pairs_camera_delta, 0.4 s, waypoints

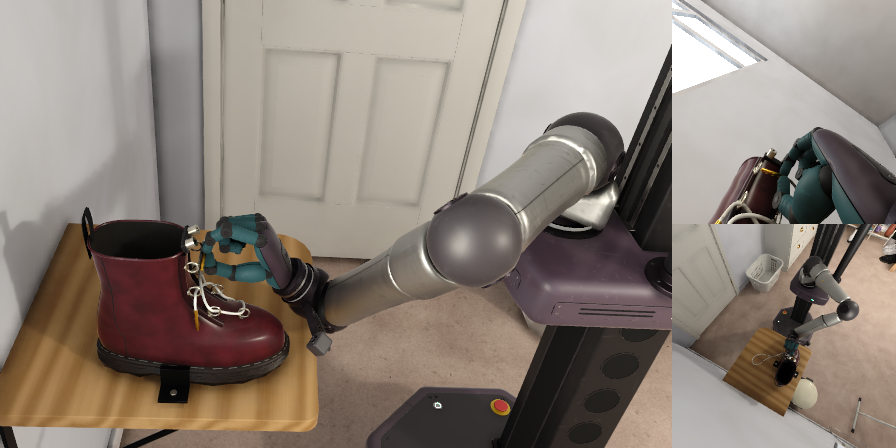R -180 32 868, -97 -7 -25, 21 -78 -59, 0, tips 17 37 106, 19 52 108, 6 44 67, -10 42 60, -22 40 54. Base. Camera 748, 11 -80 -59

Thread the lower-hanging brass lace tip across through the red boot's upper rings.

position x=+3 y=-8 z=-6 rotation rx=+3.6 ry=+13.9 rz=+12.4 thumb thumb_x=+0 thumb_y=+2 thumb_z=-1 index index_x=+0 index_y=-3 index_z=-2 middle middle_x=+0 middle_y=+0 middle_z=+0 ring ring_x=+0 ring_y=+0 ring_z=+0 little little_x=+0 little_y=+0 little_z=+0 | base forward=+0 left=+0 turn_left=+0.0
